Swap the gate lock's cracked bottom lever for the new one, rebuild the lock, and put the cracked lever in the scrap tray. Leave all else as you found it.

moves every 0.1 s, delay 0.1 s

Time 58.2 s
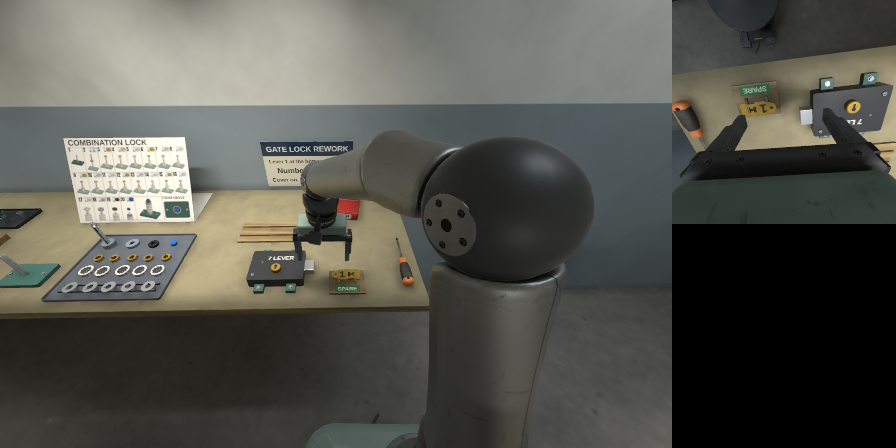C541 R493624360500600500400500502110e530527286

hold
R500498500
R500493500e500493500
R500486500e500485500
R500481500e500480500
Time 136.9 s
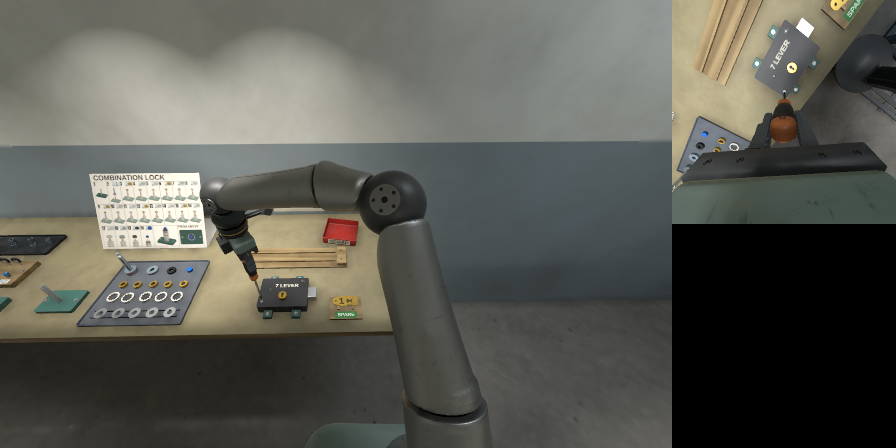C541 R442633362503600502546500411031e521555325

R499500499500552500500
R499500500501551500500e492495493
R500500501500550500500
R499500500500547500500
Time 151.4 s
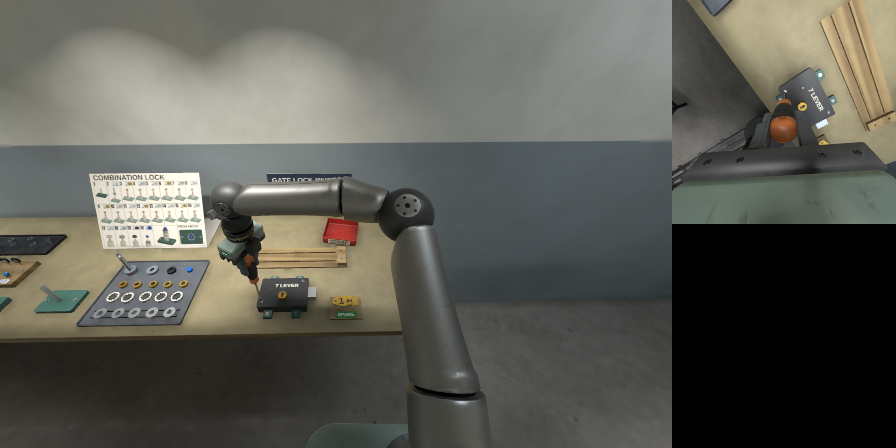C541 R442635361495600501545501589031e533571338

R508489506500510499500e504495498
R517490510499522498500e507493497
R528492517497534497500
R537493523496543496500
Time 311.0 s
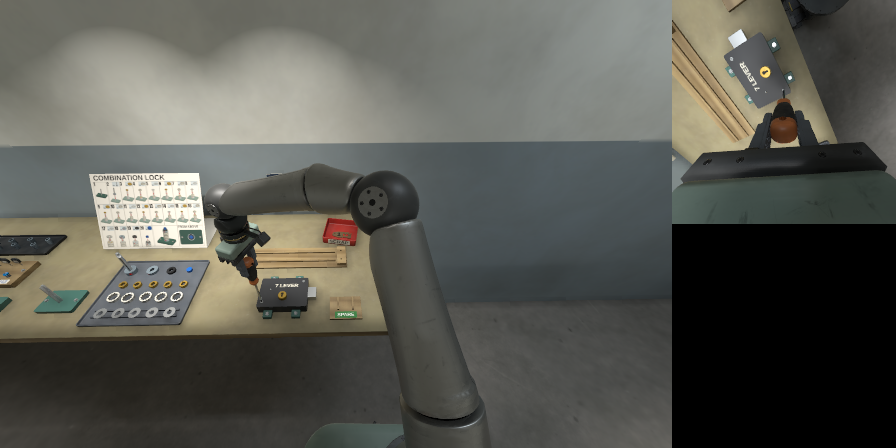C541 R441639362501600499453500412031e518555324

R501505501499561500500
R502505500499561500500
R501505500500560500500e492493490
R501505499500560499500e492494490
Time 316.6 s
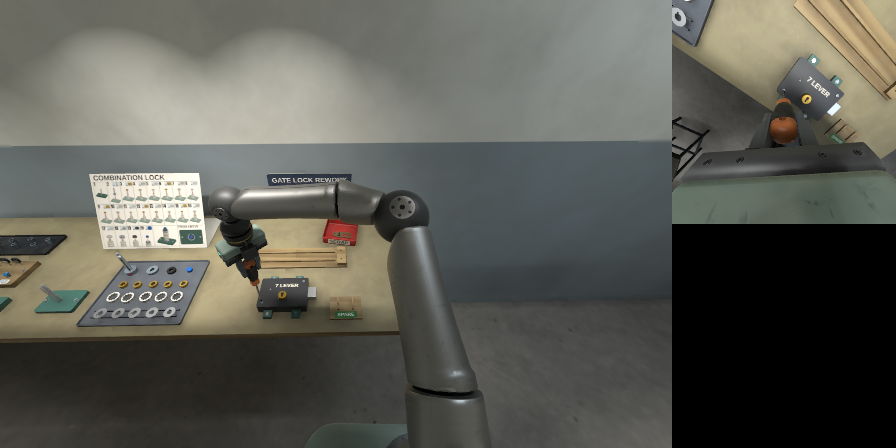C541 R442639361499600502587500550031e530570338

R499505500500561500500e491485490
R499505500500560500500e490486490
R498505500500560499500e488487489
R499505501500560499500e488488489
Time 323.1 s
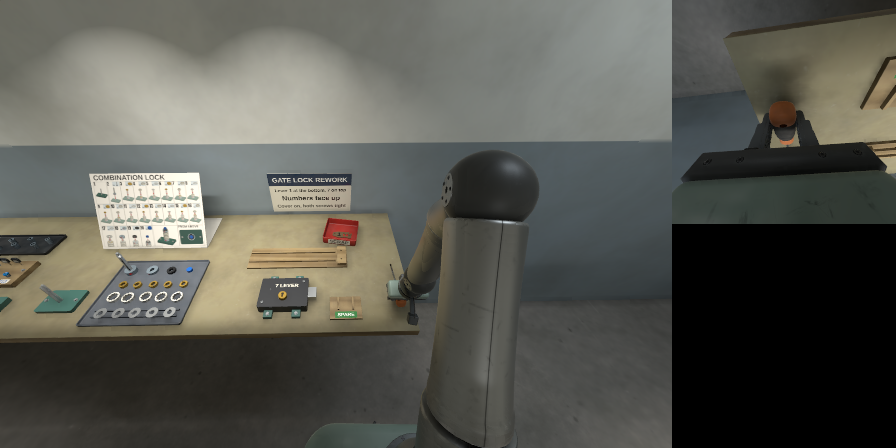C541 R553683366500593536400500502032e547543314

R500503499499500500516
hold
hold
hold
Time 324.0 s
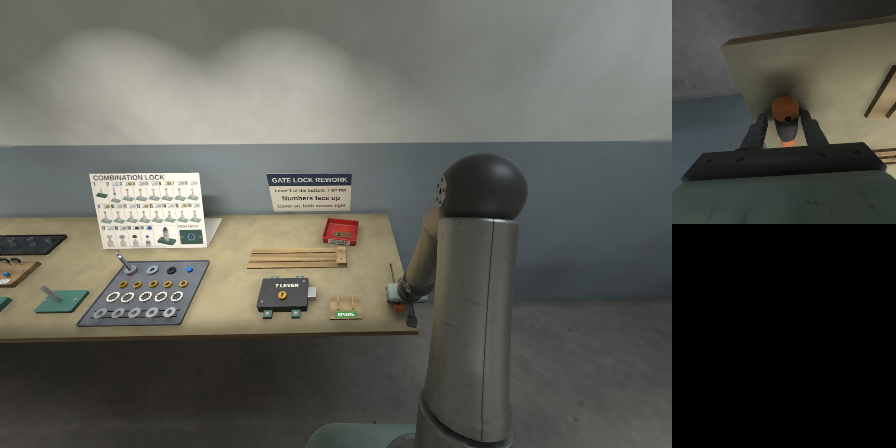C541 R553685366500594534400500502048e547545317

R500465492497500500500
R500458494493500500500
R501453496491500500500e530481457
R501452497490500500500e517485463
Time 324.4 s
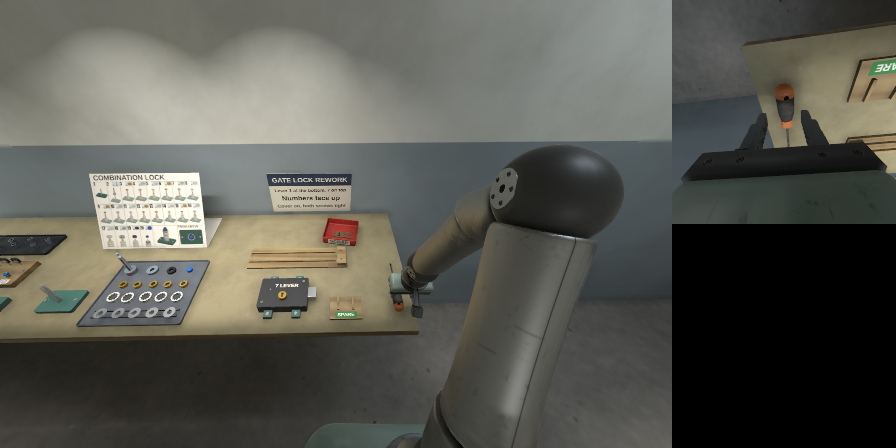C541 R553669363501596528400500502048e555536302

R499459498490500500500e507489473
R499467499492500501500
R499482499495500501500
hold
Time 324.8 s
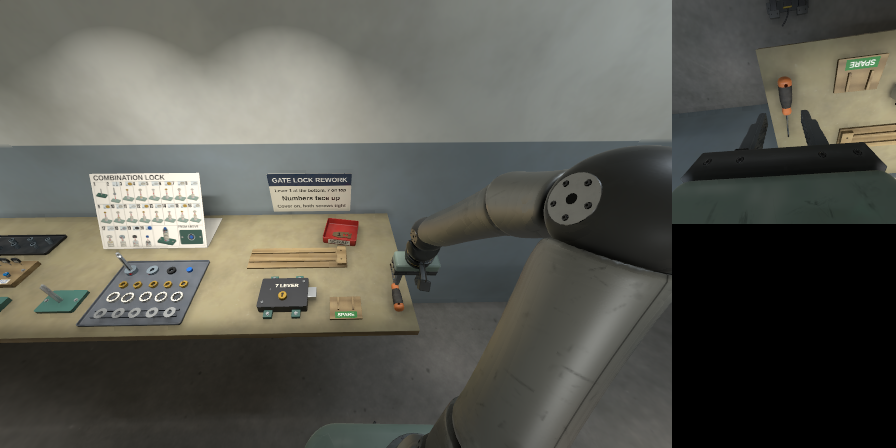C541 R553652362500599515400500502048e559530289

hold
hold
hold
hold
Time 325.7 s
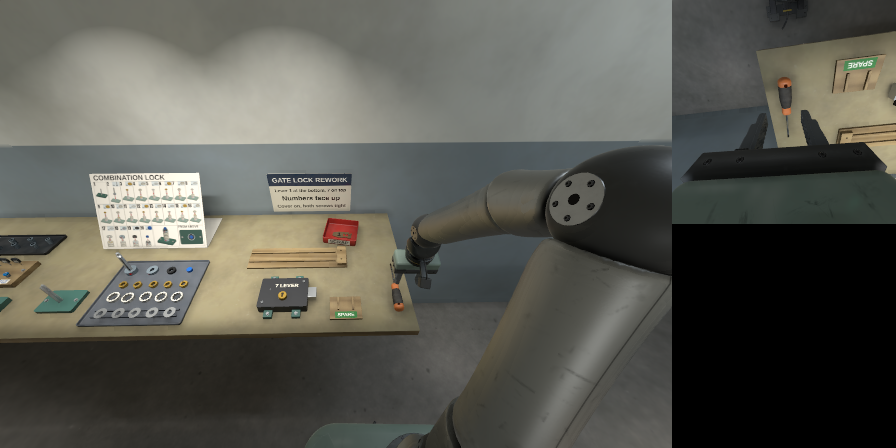C541 R553652362500599515400500502048e559530289

done
